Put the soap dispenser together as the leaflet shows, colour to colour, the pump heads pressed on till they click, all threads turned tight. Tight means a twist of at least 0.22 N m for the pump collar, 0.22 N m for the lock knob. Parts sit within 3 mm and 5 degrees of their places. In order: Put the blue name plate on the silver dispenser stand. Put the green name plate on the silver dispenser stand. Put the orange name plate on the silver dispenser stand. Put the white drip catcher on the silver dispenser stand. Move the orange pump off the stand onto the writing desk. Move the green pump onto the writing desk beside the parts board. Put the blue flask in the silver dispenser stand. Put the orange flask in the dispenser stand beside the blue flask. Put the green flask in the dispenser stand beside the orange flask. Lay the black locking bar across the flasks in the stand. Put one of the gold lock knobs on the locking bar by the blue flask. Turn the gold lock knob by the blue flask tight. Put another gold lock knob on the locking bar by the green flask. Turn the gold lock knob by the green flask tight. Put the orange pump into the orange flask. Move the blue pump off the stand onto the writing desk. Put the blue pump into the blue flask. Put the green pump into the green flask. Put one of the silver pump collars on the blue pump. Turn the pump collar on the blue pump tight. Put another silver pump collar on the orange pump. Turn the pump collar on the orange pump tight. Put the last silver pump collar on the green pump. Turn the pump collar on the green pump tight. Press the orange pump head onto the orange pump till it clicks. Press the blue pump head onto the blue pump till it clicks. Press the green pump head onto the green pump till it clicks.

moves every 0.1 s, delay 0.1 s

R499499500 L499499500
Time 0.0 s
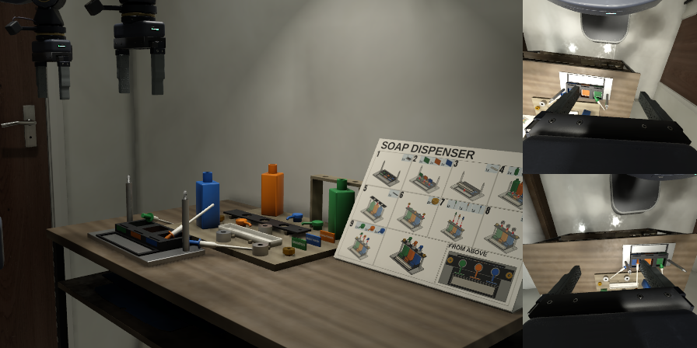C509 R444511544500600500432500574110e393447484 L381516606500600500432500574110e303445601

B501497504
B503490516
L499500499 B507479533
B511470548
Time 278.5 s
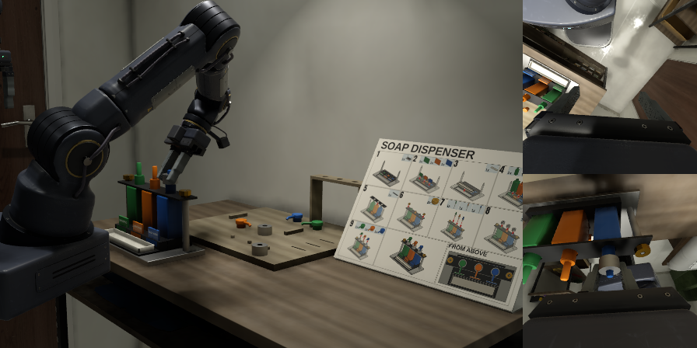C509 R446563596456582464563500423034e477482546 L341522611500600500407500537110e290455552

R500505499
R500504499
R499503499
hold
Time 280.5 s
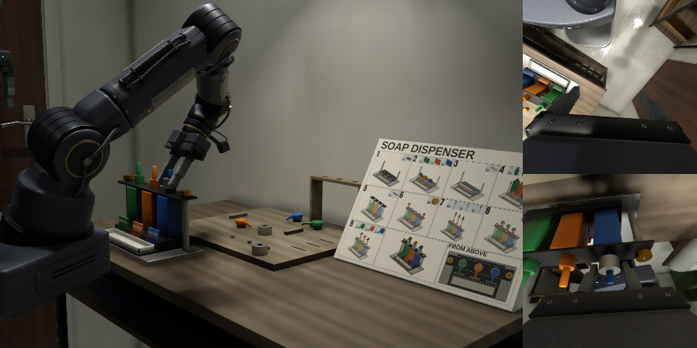C509 R446565596456582464563500422043e477483547 L341522611500600500407500537110e290455552

R501485500503500497500
R501480500506500492500
R502480501512500485500
R503483502517499480500
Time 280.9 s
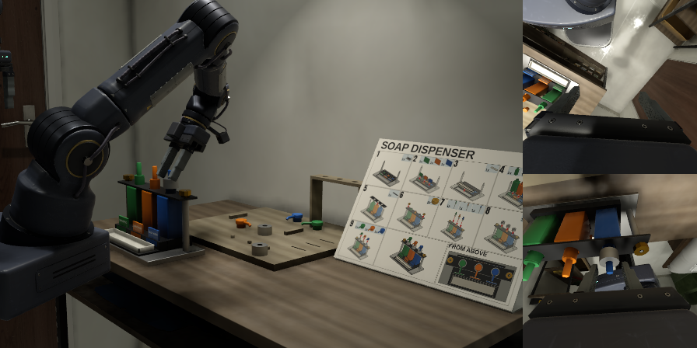C509 R447560596460585467563500422047e475478544 L341522611500600500407500537110e290455552

R504490503520499476500
R504498503519500477500
R504503503515500482500
R503505502510500488500
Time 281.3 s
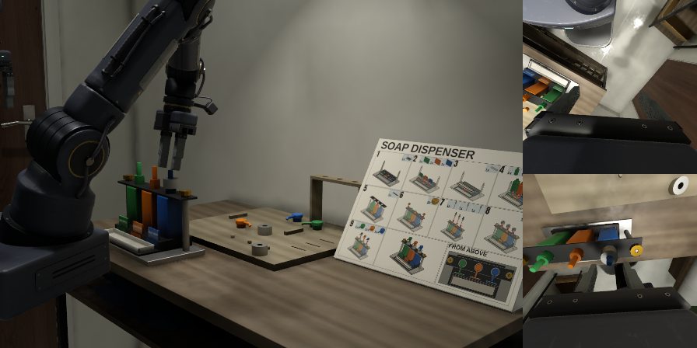C509 R448556598489599491564500423047e466466533 L341522611500600500407500537110e290455552

R501504501505500494500
R500501499
hold
hold
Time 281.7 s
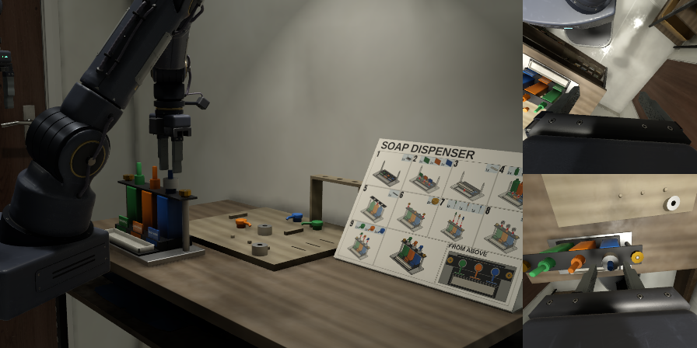C509 R449557599500600500564500423047e463463530 L341522611500600500407500537110e290455552

hold
R499503499
R499508499
R500514499
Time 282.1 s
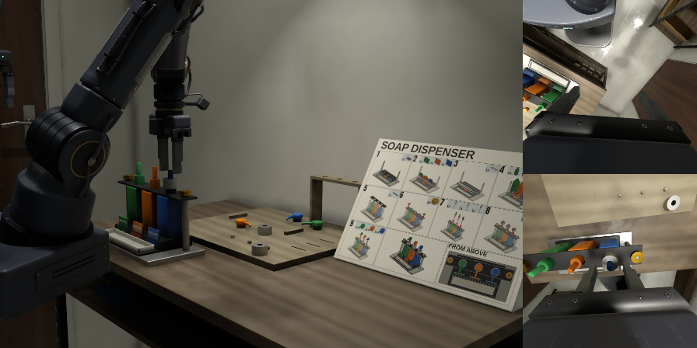C509 R449558598500600500564500423047e463463530 L341522611500600500407500537110e290455552

R500518500
R500516500
R499511499
hold
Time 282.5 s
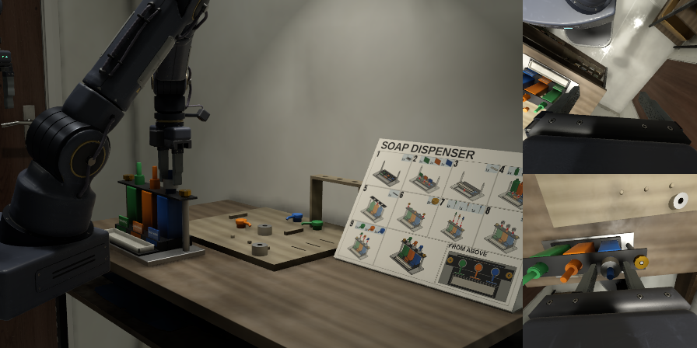C509 R449565599499600500564500423047e465465533 L341522611500600500407500537110e290455552

R500501499
hold
R500499499500500499484
hold
R499499499500500500500
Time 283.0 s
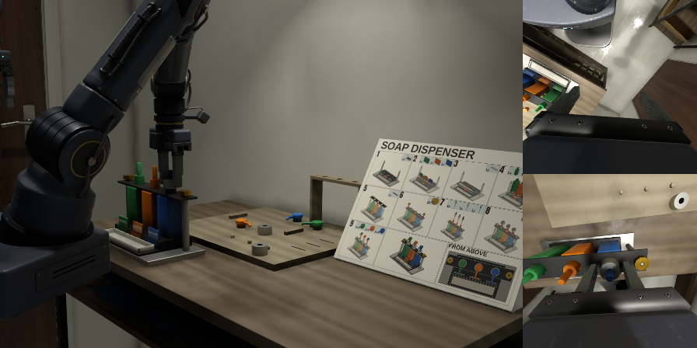C509 R449565598500600500564500423047e465465534 L341522611500600500407500537110e290455552

hold
hold
hold
hold
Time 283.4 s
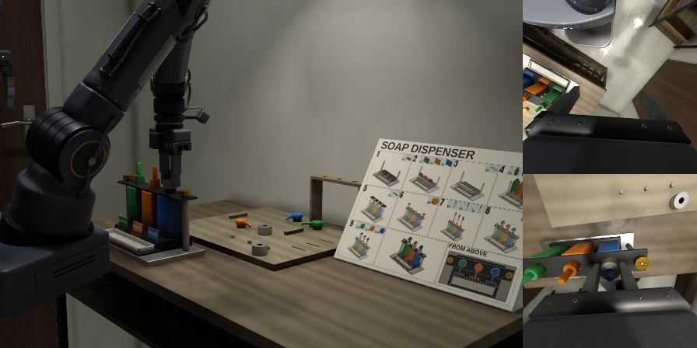C509 R449565598500600500564500423034e465465534 L341522611500600500407500537110e290455552

hold
R500500499500522500496
R500500499500545500500
R500500499500556500500
R500500499500556500500
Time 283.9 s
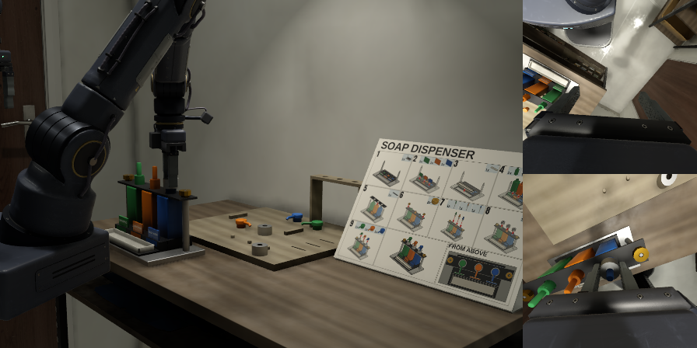C509 R449565598500600500529500404034e464464534 L341522611500600500407500537110e290455552

R500500499500556499500
R500500499500557499500
R500500499500557500500
R500500499500556500500
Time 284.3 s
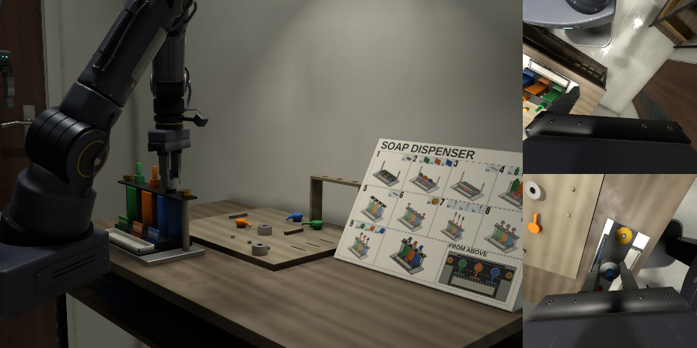C509 R449566598500600500452500412034e459462535 L341522611500600500407500537110e290455552

R499500499500556500500
R499500499500557500500
R500500499500557500500
R500500499500556500500
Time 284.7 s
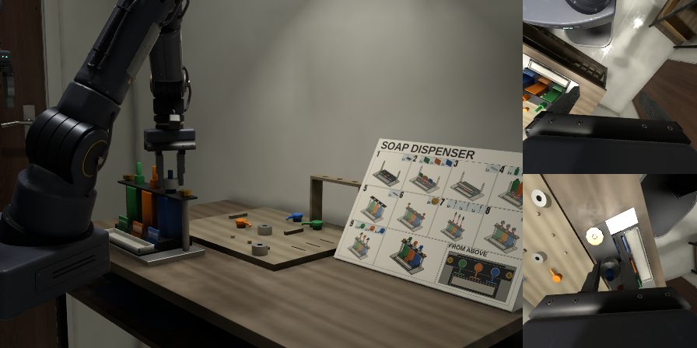C509 R449566598500600500404500473034e455460536 L341522611500600500407500537110e290455552

R499500499500557500500
R499500499500557500500
R499500499500557500500
R499500499500556501500
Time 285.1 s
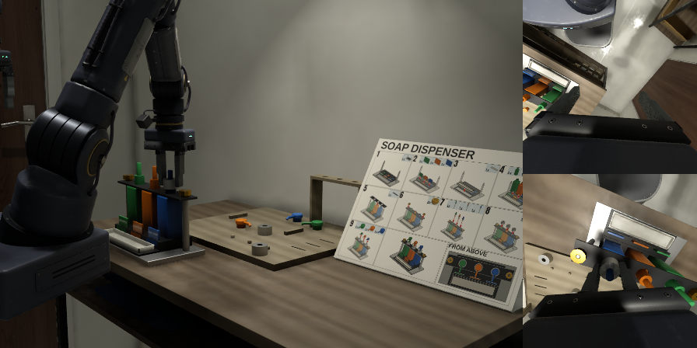C509 R449566598501600500414501550034e451458537 L341522611500600500407500537110e290455552

R499500499500557501500
R499500499500557501500
R499500499500556500500
R499500499500557500500e492498503
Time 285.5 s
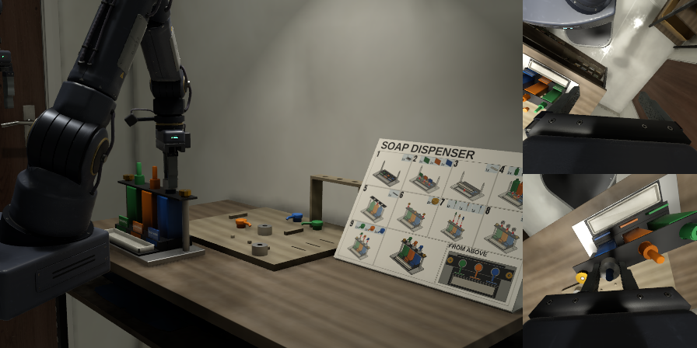C509 R449566598500600500476500597034e446457538 L341522611500600500407500537110e290455552

R499500499500556500500
R499500499500555500500
R499500500500556500500
R499500500500553500500
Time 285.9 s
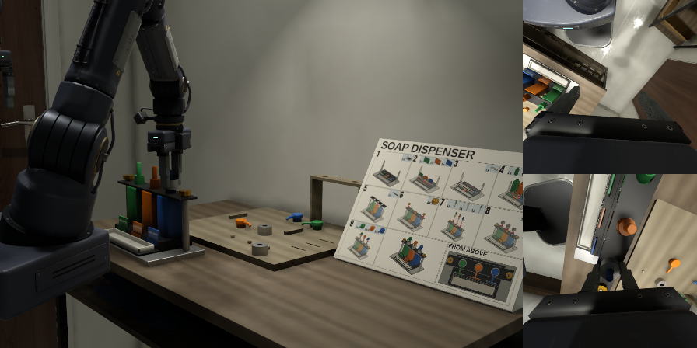C509 R449566598500600500552500585034e442456540 L341522611500600500407500537110e290455552

R499500500500534500500
R499500499500514500500
hold
hold
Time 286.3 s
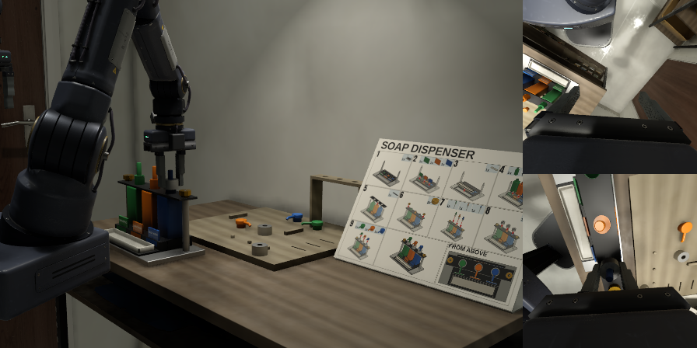C509 R449566598500600500582500557034e439455541 L341522611500600500407500537110e290455552

R499500499500500500510
R499500499500500500509
hold
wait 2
R500499499
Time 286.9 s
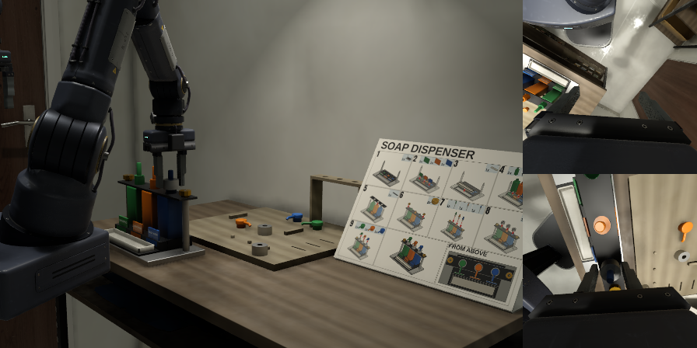C509 R449566598500600499582500557043e438455541 L341522611500600500407500537110e290455552

R500499499501496500500
R500499499500478500500
R500499499500459500500
R501499499500448501500
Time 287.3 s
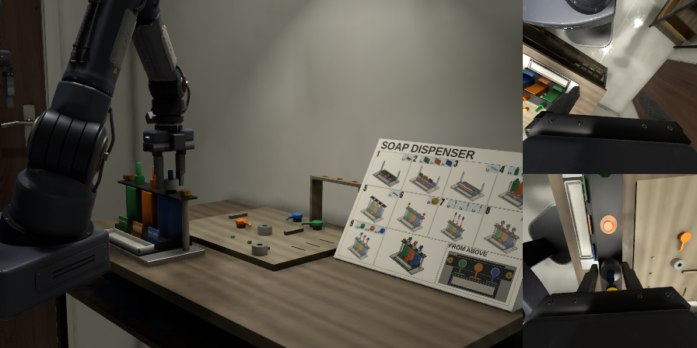C509 R449566598501600499569500572043e439455541 L341522611500600500407500537110e290455552

R501500499500446501500
R500500499500445500500
R500499500500446500500
R500499499500445500500
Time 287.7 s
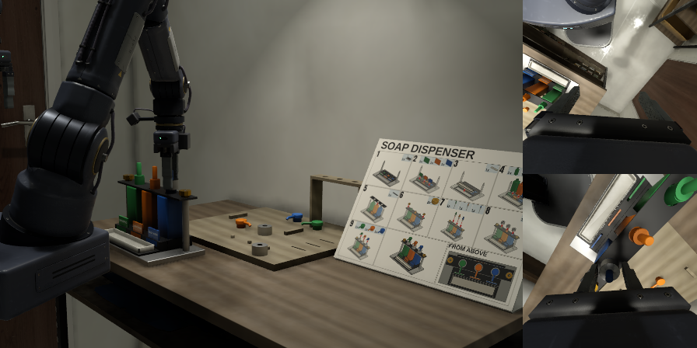C509 R449566598500600500499500600043e444456539 L341522611500600500407500537110e290455552

R500499499500446500500
R499500499500446500500
R500500499500446500500
R500500499500445500500
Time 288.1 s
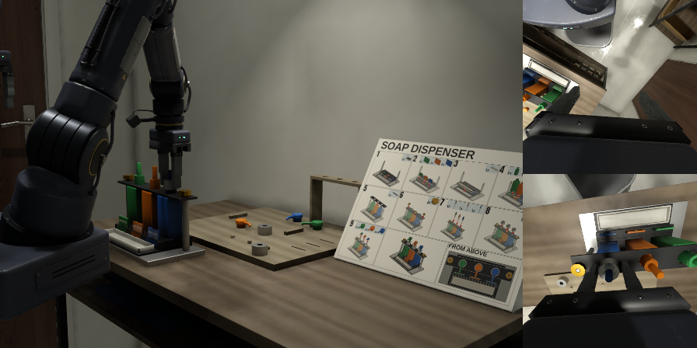C509 R449566599500600500430500571043e449458538 L341522611500600500407500537110e290455552

R500499499500446500500
R500499499500446500500
R500499499500445500500
R500500499500446500500
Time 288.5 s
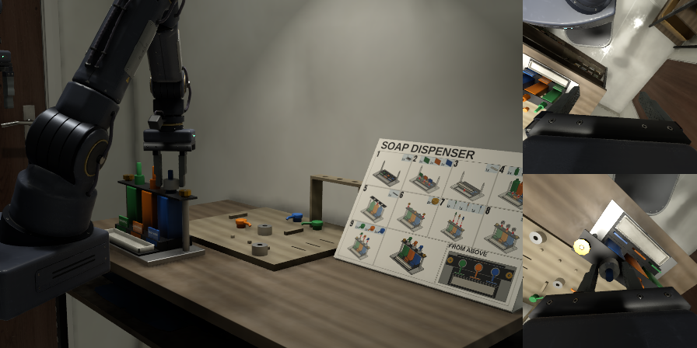C509 R449566599500600500400500501043e453459537 L341522611500600500407500537110e290455552

R500500499500447500500
R500499499500447500500
R500499499500445500500
R499499499500445500500
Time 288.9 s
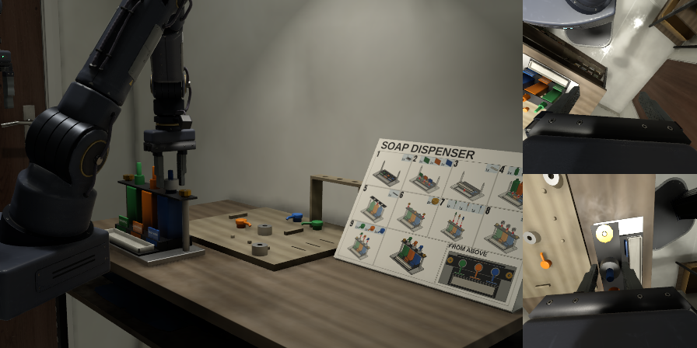C509 R449566598500600500427500432043e457461536 L341522611500600500407500537110e290455552

R499500499500446500500
R500500499500446500500e513507498
R500500499500444500500
R500499499500445500500
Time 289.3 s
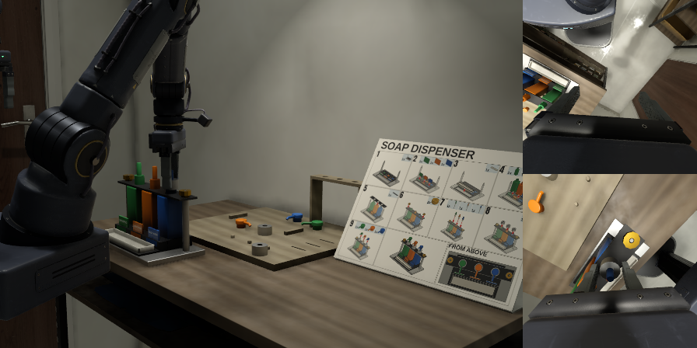C509 R449566598500600500495500400043e461463535 L341522611500600500407500537110e290455552

R499499499500445500500
R500499499500446500500
R500500499500449500500
R500500500500468500500
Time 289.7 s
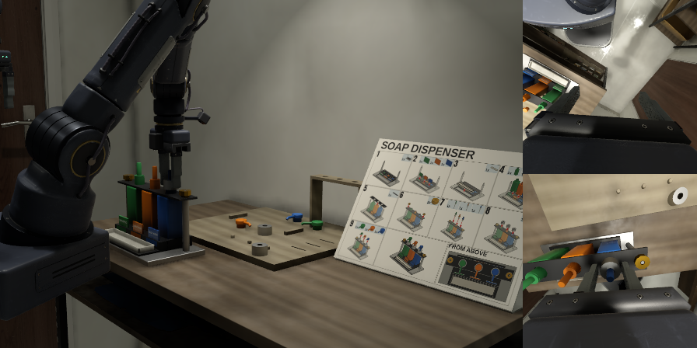C509 R449566598500600500567500425043e465465534 L341522611500600500407500537110e290455552

R500500500500487500500
R500499499
R499499499500500500487
R499499499
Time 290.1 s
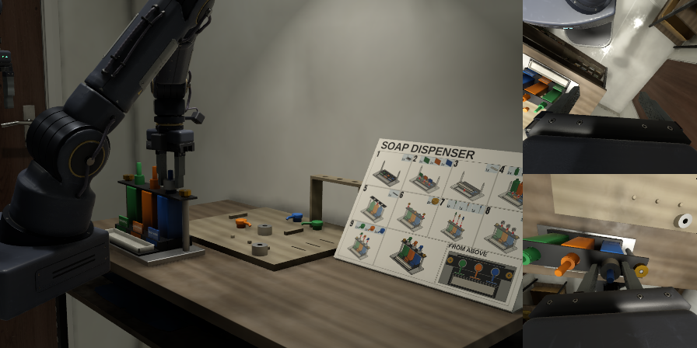C509 R449566599500600500580500440043e467467534 L341522611500600500407500537110e290455552

hold
hold
hold
hold
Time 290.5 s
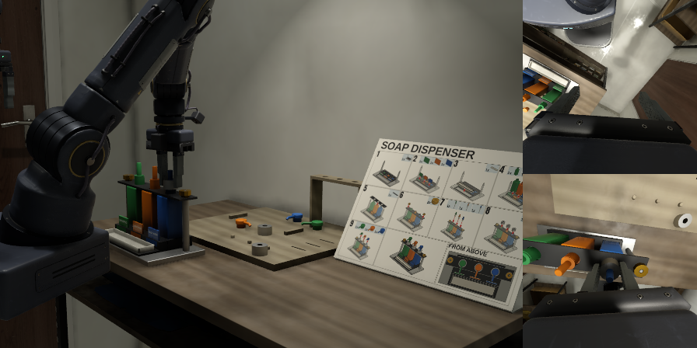C509 R449566599500600500580500440035e467467534 L341522611500600500407500537110e290455552

R500500499500504500500
R500500499500522500494
R499500499500542500500
R499500499500552500500
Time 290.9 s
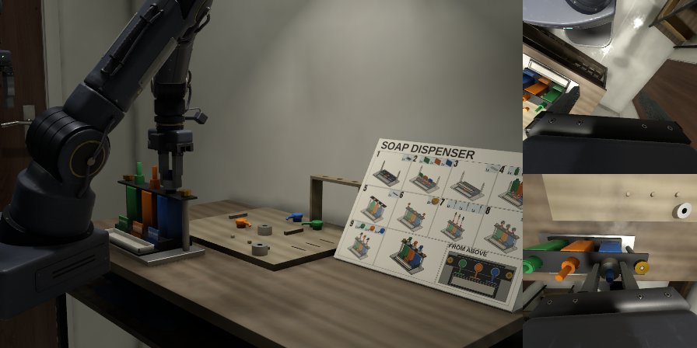C509 R449566598500600500567500426035e466466534 L341522611500600500407500537110e290455552

R499500499500555500500
R499500499500554500500
R499500499500556500500
R499500499500556500500
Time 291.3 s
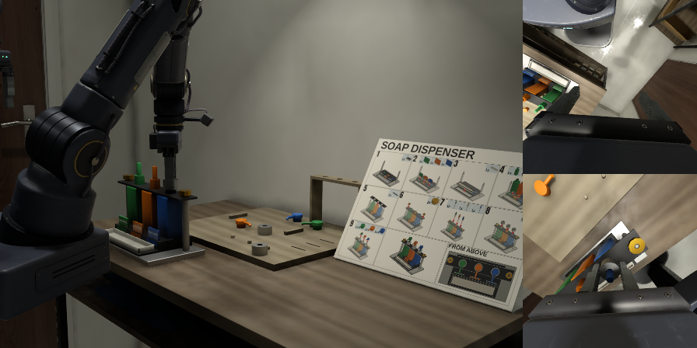C509 R449566598500600500496500400035e462463535 L341522611500600500407500537110e290455552

R499500499500554500500
R499500499500554500500
R500500499500554500500
R500500499500555501500
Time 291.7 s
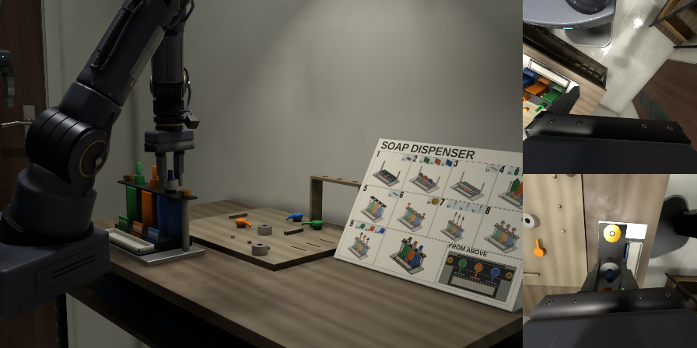C509 R449566598501600500427500432035e458461536 L341522611500600500407500537110e290455552

R499500499500554501500
R499500499500554500500
R499500499500555500500
R499500499500555501500
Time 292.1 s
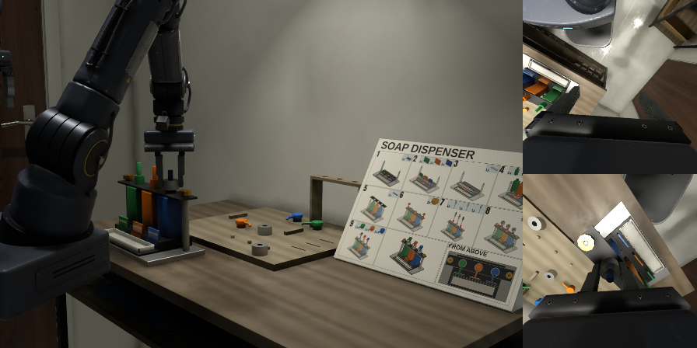C509 R449566598501600500400501502035e453459537 L341522611500600500407500537110e290455552

R499500499500555501500
R499500500500555500500
R499500500500555500500e493498502
R500500499501554500500
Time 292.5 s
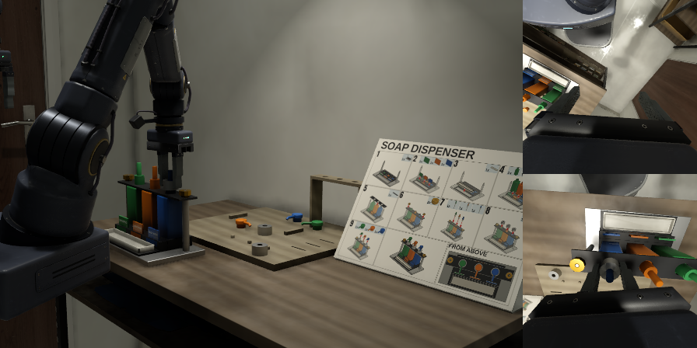C509 R449566598501600499431501572035e449458538 L341522611500600500407500537110e290455552

R500500499501554500500
R500500499501554500500
R499500500500555500500
R499500500500554500500
